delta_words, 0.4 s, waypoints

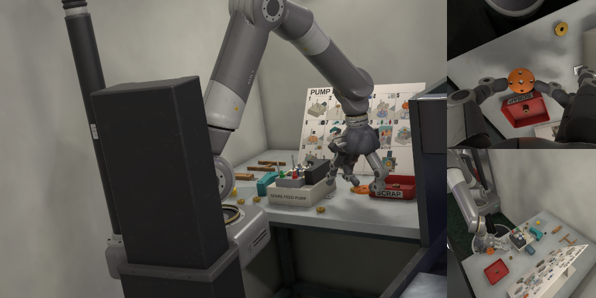R 300 536 1497, 0 100 0, -47 0 88, 47, tips 0 -37 159, 30 113 166, 0 33 161, -30 113 166. Camera 597, -4 24 97, 99 16 0

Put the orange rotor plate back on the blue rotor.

R left 48 up 77 away 59 cw 11 close 15t500506497i500487508m500492497r500486509
